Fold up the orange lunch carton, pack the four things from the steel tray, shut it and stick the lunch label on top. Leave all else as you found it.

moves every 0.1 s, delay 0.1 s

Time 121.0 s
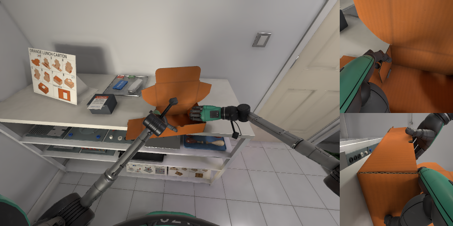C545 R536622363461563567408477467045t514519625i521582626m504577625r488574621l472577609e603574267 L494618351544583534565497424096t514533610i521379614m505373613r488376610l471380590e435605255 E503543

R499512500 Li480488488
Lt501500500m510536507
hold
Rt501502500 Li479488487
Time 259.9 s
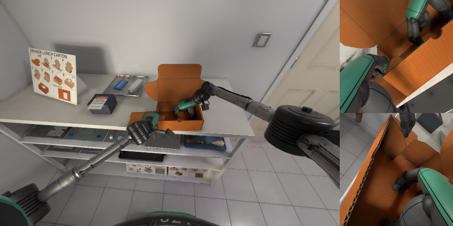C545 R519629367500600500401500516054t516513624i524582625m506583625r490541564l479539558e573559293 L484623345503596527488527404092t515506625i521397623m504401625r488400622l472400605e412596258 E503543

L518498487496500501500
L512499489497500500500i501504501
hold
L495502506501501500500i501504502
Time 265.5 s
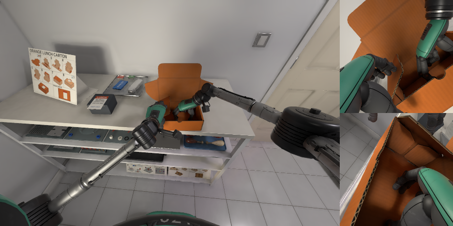C545 R519629365500600501401500516055t510513624i523584625m506583625r490541564l479539558e577559291 L490608349508585552487553416090t515506625i520400626m504401625r488400622l472400605e417600253 E503543

hold
L502501501i502501500
L508505500497502501500
L515508500493503502500
L518510500492504502500
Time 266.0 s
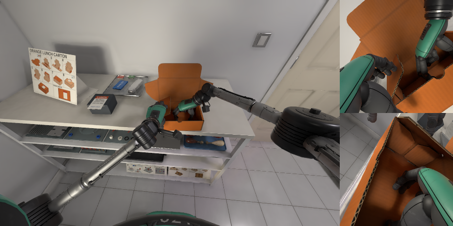C545 R519629365500600501401500516055t510513624i523583625m506583625r490541564l479539558e577559291 L492609349509586550486551415091t515506625i521400625m504401625r488400622l472400605e419600254 E503543

L516511501491504502500
L511512502488502502500i501502500
L504513503486501503500e508496517
L500512503486501500500i499500500e504495514
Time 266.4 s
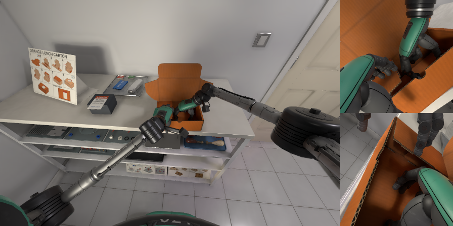C545 R519629365500600501401500516055t510513624i523584625m506583625r490541564l479539558e577559291 L498614349508593536481537409090t515506625i523402625m504400625r488400622l472400605e423600260 E503543

L498510504488500497500
L496509504490500495500m500501500
L494510504493501495500
L490507505499506500500
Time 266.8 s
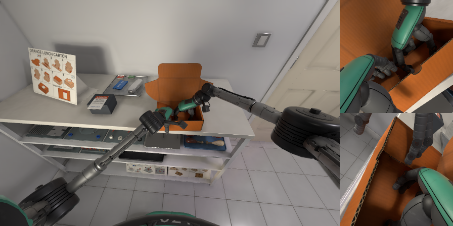C545 R519629365500600501401500516055t510513624i523584625m506583625r490541564l479539558e577559291 L497618349512597522482524405090t515506625i521401625m504400625r488399622l472400605e423599262 E503543

L487503505504511505500
L487501503505514506500r498501500
L488501500503515506500
L489502499503515506500
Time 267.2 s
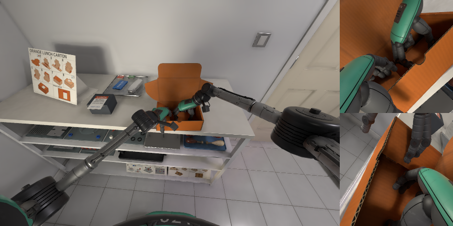C545 R519629365500600501401500516055t510514624i523584625m506583625r490541564l479539558e577559291 L492619350510597523465525410090t515506625i521401625m504401625r489399621l472400605e414595262 E503543

L489502499503515505500
L489502499503515505500r498504501
L490501500503515506500t500498500i500504500m500503500r499506501l500501500
L492502502503515506500t500493500i500506500m500501500r500502501l500505502
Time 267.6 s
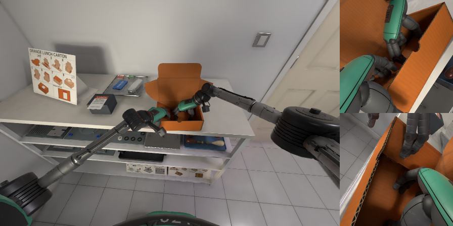C545 R519629365500600501401500516055t510513624i523584625m506583625r490541564l479539558e577559291 L488620349508596525443525422090t515506625i521401625m504400625r487398621l472400605e406589264 E503543

L493502505504515506500t500490500l500507503
L494502507505515507500t500497499i500505500
L495501508505515507500t500497499i500504500
L496501508505515507500t500498500m500502500
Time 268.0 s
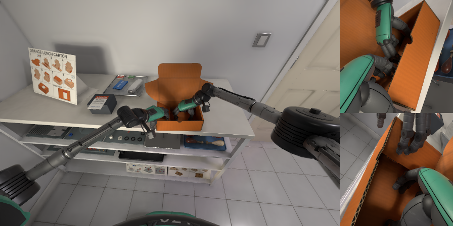C545 R519629365500600501401500516055t510513624i523584625m506583625r490541564l479539558e577559292 L486620351505595530427524436079t515497625i521407625m504401625r488399622l472407608e402584266 E503543

L496501508505515507500t500494501i499504501m500503501
L496501509505515507500t500492501i499506501m500505501l501502501
L496501509505515507500m500504500l501503501
L496502509507514507500i499505500
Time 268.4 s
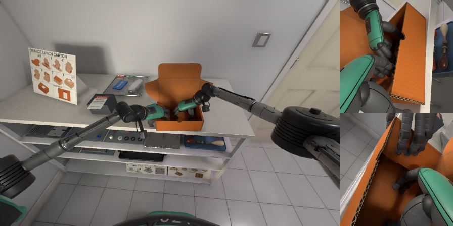C545 R519629365500600501401500516055t510513624i523584625m506583625r490541564l479539558e577559292 L484620354503593536413519456071t515493625i522409626m504404626r488399622l472408608e400579270 E503543

L497503509508513506500t500498500i499505500m500502500l500502501
L499503510509512505500t500498500i499506500m500502500l500502500
L499503510509512505500t500497500m500502500
L499502510509512505500i500505500m500502500l500502500
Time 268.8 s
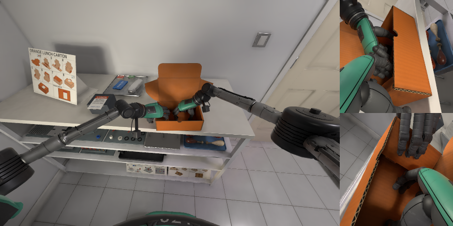C545 R519629365500600501401500516055t510513624i523584625m506583625r490541564l479539558e577559292 L483620357503589545404515476064t515489625i521412626m504407626r488399622l473412609e400576273 E503543

L499502510509512505500t500497499i500505500m500503500l500502500
L500503510509512505500i500505500l500502500
L500504510508511505500t500497500i500506500m500503500l500503500
L498505513504506506500t500497500i500507500m500503500l500503500
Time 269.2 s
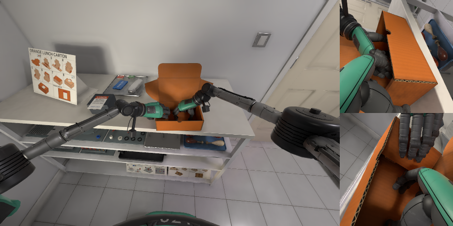C545 R519629365500600501401500516055t510513624i523584625m506583625r490541564l479539558e577559292 L483620361506583555401510495057t515485624i521415625m504410625r488399622l473415609e400575275 E503543

L498507515501500507500t500497500m500503500l500503500
L498509515499497508500t500497500i499507500m500503500l500503500
L498508515498496508500t500497499i500506499m500503499l500503500
L497508515498496508500t500496499i500506499m500503499l500503500
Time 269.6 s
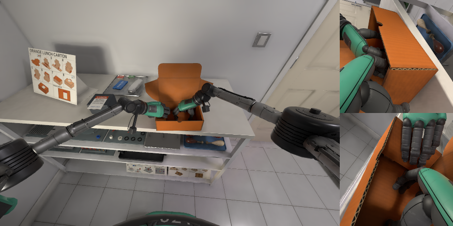C545 R519629365500600501401500516055t510513624i523584625m506583625r490541564l479539558e577559291 L483623366500582558400501499051t515482624i521419626m504414625r488399622l473419609e404574278 E503543

L497508514499497507500i500505500m500503500l500503500
L498505509499498504500t500496500i500505500m500503500l500503500
Lt500496500i500506500m500503500r500501500
L499501502t500495499i500508499m500503500l500502500
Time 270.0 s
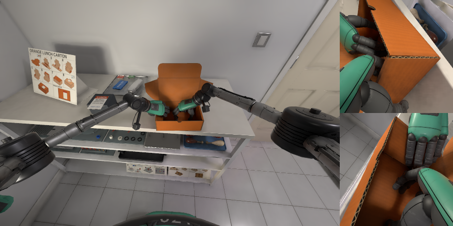C545 R519629365500600501401500516055t510514624i523584625m506583625r490541564l479539558e577559291 L481625371490583555400492494042t516477624i521422625m504418625r488399622l473423609e409574282 E503543

Lt500494499i499509499m500504500l500502500
Lt500494499i499510499r500501500l500502500
Lt500494499i499510499m500503500l500502500
Lt500494499i500512499m500503500r500502500l500503500
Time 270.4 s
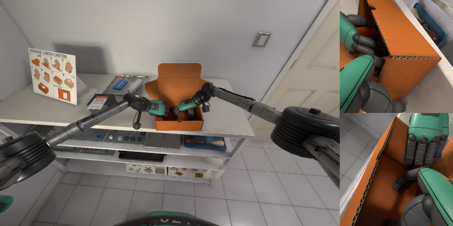C545 R518629365500600501401500516055t510514624i523584625m506583625r490541564l479539558e577559292 L481625371490583555400492494033t516470623i521424625m504422625r488400622l473425609e409574282 E503543

Lt500494498i500512498m500504499
Lt501493498i499513498m500504499r500502500l500503500
Lt501493498i499513497m500504499r500502500
Lt501493498i499514497r500502500l500502500
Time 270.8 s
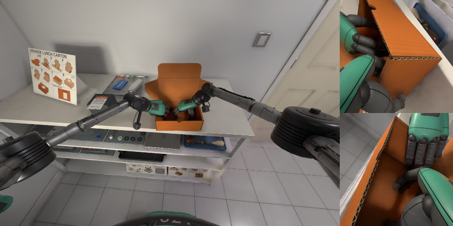C545 R518629365500600501401500516055t510514624i523584625m506583625r490541564l479539558e577559292 L481625371490583555400492494025t516466622i521426625m504426624r488402622l473428609e409574282 E503543

Lt501492498i500515497m500502500r500503500
Lt501490497i500516497m500503500l500501500
Lt501489497i499517497r500503500l500501500
L497501501500500500500t501488496i499518496m500504499r500503500l500502500
L496501501500503496500t501486495i499519496r500503500
L495500501500506491500t501485494i499520495m500505499r500503500
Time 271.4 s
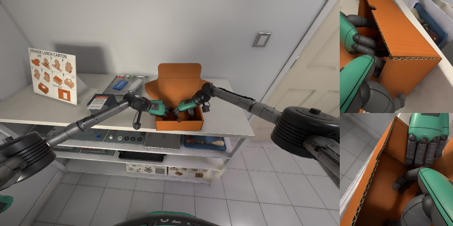C545 R518629365500600501401500516055t510514624i523584625m506583625r490541564l479539558e577559292 L481625371491583555400493495022t516465622i521427626m504429624r488407622l472431609e408574282 E503543

L495500501500507489500t501484494r500504500l500501500
L495499501500507488500t502484494i499521495m500505499r500504500l500501500
L496498501500508488500t502484494i500520494m500506498r500504500l500502500
L498497501500508488500t502484494i500520494m500506498r500504500l500502500
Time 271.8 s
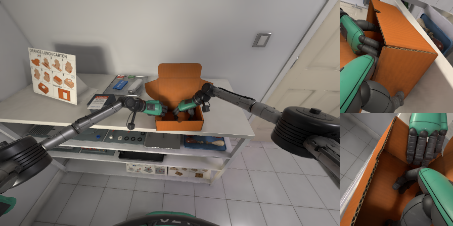C545 R519629365500600501401500516055t510513624i523583625m506583625r490541564l479539558e577559291 L480625371510583555401509505013t516460620i520432626m504432624r488412622l472432609e407576279 E503543

L500496501t502484494i500519494m500506499r500504500l500502500
L501497501501501497500t501483492r500504500l500502500
Lt501480491i499516494m500504499r500505500l500503500e498497501
Li499515495m500503499r500505500
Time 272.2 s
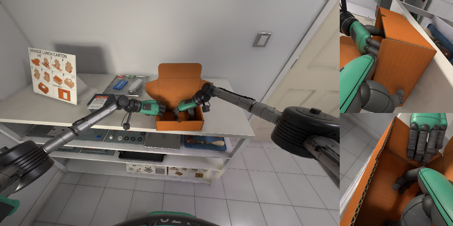C545 R519629365500600501401500516055t510513624i524583625m506583625r490541564l479539558e577559291 L480625371520581555402517510006t517459621i522438624m504437623r488417622l472435609e408577278 E503543

L501498500500501499500t501480491r500505500
L501498500t501479490m500503499r500505499l501503499
Lm500503500r500505499
L501499500500500500500
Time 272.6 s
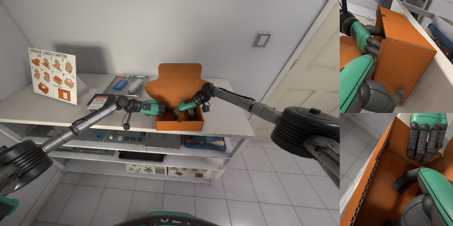C545 R519629365500600501401500516055t510513624i523583625m506583625r490541564l479539558e577559291 L480625371520581555402517511004t517459621i521440624m504438623r488423621l473436609e408577278 E503543

L502500500502498503500t501478489i499514495r500503500l500501500
L502501501504495506500
L503502501504494508500t500478489i499515495m500504499r500503500
L503502502504494509500r500503500l500502500
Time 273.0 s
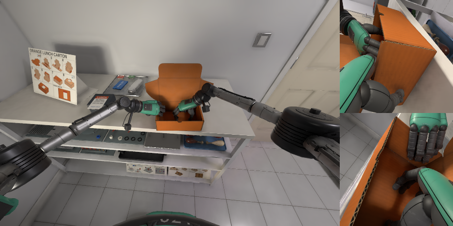C545 R519629365500600501401500516056t510513624i523583625m506583625r490541564l479539558e577559291 L481625372514581558401512508004t517458621i521440625m504438624r488427621l472436609e407576279 E503543

L503504503505493509500t500478489i499516494
L503505503505494508500t501477489m500505498r500503500
L501506503503496505500l501502499
L500508503
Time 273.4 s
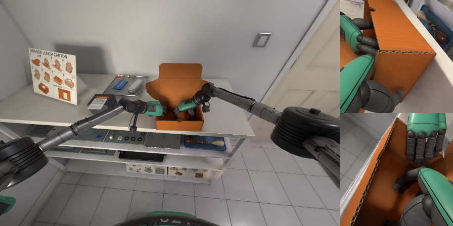C545 R519629365500600501401500516056t510512624i523584625m506583625r490541564l479539558e577559292 L481625372499577563400500499004t516459622i522440625m504439624r488430621l472437609e406574280 E503543

L499510503t501476488i498515495r500502500l500501500
L499511503
hold
Lr500502500l500502500
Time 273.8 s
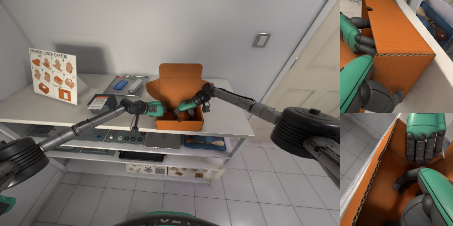C545 R519630365500600501401500516056t509512624i523584625m506583625r490541564l479539558e577560292 L481625373498576565400499498004t515459622i521441625m504439623r488433621l472438609e406575280 E503543

hold
hold
L499511504501500501500t501482492i499512496m500502499r500502500
L498512505502501500500t501486495i499509497m500501500r500501500
L498513506503501500500t501489496i500508498m501500500
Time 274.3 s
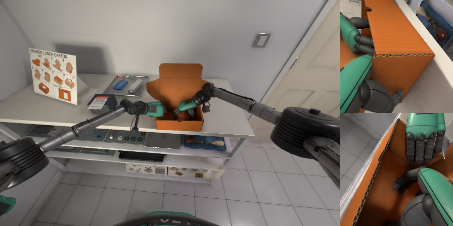C545 R519629365500600501401500516056t509512624i523584625m506583625r490541564l479539558e577560292 L481625373498575566400500498004t515459622i521441625m504439623r488435621l472438609e406575280 E503543

L497513506503501500500t502490496i500509497m500501500
L497515505t502491497m500500501
L497517504t501492498i499507498
L497517504t500493498
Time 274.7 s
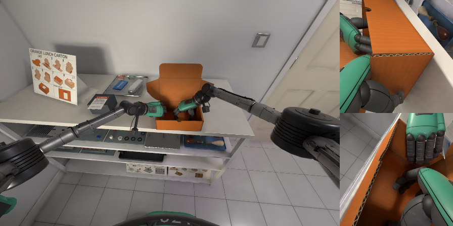C545 R519630365500600501401500516056t510512624i523584625m506583625r490541564l479539558e577560292 L481626374500574567400501499006t516461623i521442625m504439624r488436621l472439609e406575280 E503543

hold
Lt501493498m500499500l500501500
Li500505498
hold
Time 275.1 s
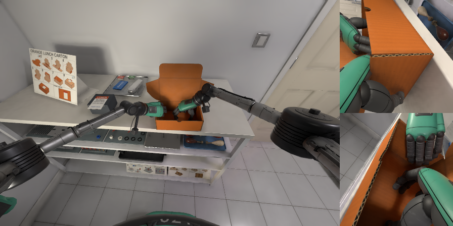C545 R519630365500600501401500516056t510512624i523584625m506583625r490541564l479539558e577560292 L481626374500574567400501499007t515461623i521442625m504438625r488436621l472439609e406575280 E503543

Lt501493498l500501500
hold
Ll500502500
R502505501t506505500i500492500m500493500 Lt501496499i500503499l500501500
R502488504500500500500t506517498i500487499m500488498r500500499l500500499 Lt500499500i500501500l501500500
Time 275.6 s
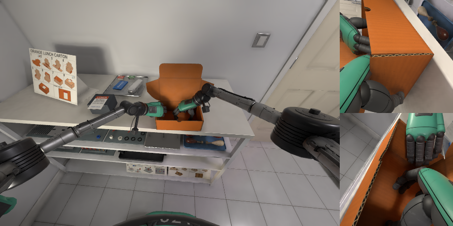C545 R519629365500600501401500516056t510512624i523584625m506583625r490541564l479539558e577560292 L481626374500574567400501499007t515462623i521442625m504438625r488436621l472440610e406576280 E503543

R502468507502499500500t506529495i499481498m500484497r500500497l501500497e513482501 Lt500501500i500499500m500499500r500499500l500499500
R503455506506498500500t503532492i499482497m499484496e522475499 Lt500501500i500498500m500498500r500498500l500498500
R506456501508496499500t500491502i501504501m500504502r500500502l500500502 L496513502501500501500t500502500i500498500m500497500r500497500l500497500
R515462498511494499500r500500502 L497508501499500501500t500502500i500497500m500497500r500497500l500496500
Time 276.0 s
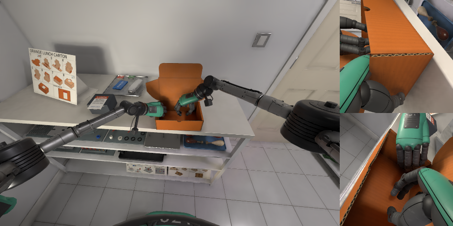C545 R520616366501600507401500513007t517542619i522563623m506565622r491541562l479539556e585551291 L481626374500574567400501499010t515464623i521440625m504436625r488434621l472438610e406575280 E503543

R522472497511494499500 L497503499497501501500t500507500i500494500m500495500r500495500l500493500
R516487498r500500502 L498502500t500508500i500494500l500492500
R505497499502499500500 Lt500508501i500495501m500498501r500499501
Lr499502501
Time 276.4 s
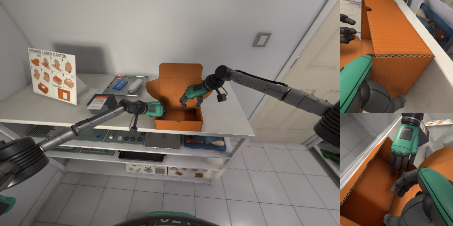C545 R526606364501598519400500507041t515519624i524575625m506576625r491540565l478539559e594548286 L481626372500577564400500500023t515471623i521434625m504431625r488429621l473430610e406575279 E503543

hold
hold
R500500500 L500500500500500500500t501501500
R507500499502499500500 L500497499498500500500
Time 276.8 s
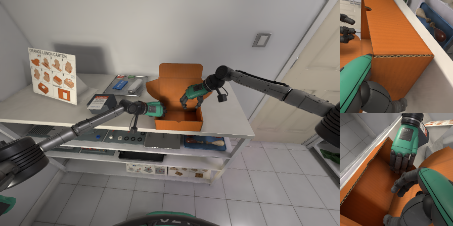C545 R526606364501598520400500507041t515519624i524575625m506576625r491541566l478539559e594548286 L481626373500576564400500500027t514474624i521432626m504431626r487431622l473429610e406575279 E503543

R519499497505497500500 L500492497494500500500
R528499495507496499500 L500488495490500500500
R531499494508495499500 L501486494489500500500
R525499496506496500500 L501486494488500500500
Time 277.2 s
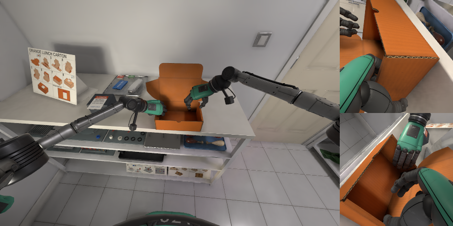C545 R533605363501597526400500503042t515519624i524575625m506576625r491541566l478539559e599549282 L481623371500582558400500500028t515475624i521432626m504431626r487431622l473429610e406573280 E503543

R512499498 L500485495486500500500
L499487497488500500500
R499501501500500499500 L499494498493500500500
hold
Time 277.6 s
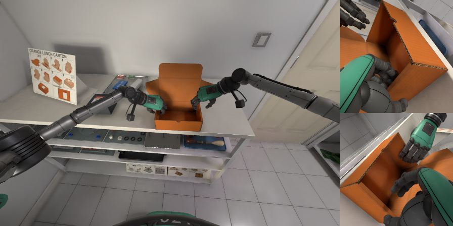C545 R539605362500595531400500500042t515519624i524575625m506576625r491541566l478539559e603549278 L481618368500591541400500500028t515475624i521432626m504431626r487431622l473429610e408569284 E503543

L500500500
hold
hold
hold
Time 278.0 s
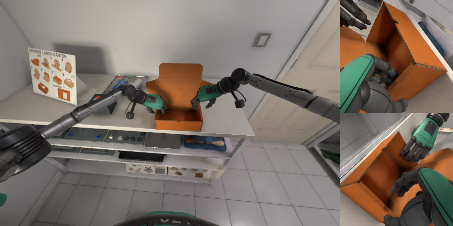C545 R539605363500595531400500500042t515519624i524575625m506576625r491541566l478539559e603549279 L481618368500591540400500499028t515475624i521432626m504431626r487431622l473429610e408569284 E503543

R500499499 L499499499
hold
hold
L500500499
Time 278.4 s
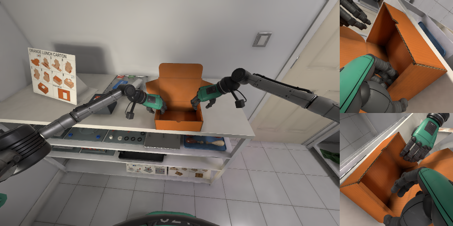C545 R539605362500595531400500500042t515519624i524575625m506576625r491541566l478539559e604549279 L481617368500591541400500499028t515475624i521432626m504431626r487431622l473429610e408569284 E503543

hold
R501500500499500500500t500498500i500502500m500502500 L500500500
R505501500495501500500t500492500i500508500m500507500 L500500502500502500500
R510501500491502499500t500491500i500509500m500508500 L501501503500503500500
R513502501488503498500 L501501504500503500500
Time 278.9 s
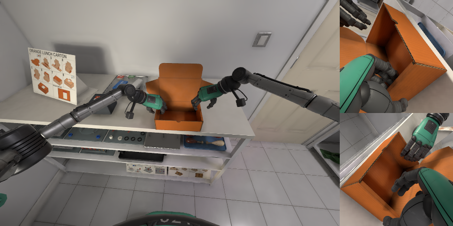C545 R541605362501596526400500501050t515514625i524580625m506580625r491541566l478539559e603549279 L481618368501591541400500501028t515475624i521432626m504431626r487431622l473429610e408569284 E503543

R513503501488503498500m500503500 L501501504500503500500t500497500i500504500m500503500r500503500l500502500
R513503500488503498500 Lt500495500i500506500m500506500r500505500l500505500
R512502500489502498500 L500499500500501500500i500507500r500505500
R507504500493501498500e492496506 Lt500496500i500507500m500506500r500506500l500506499
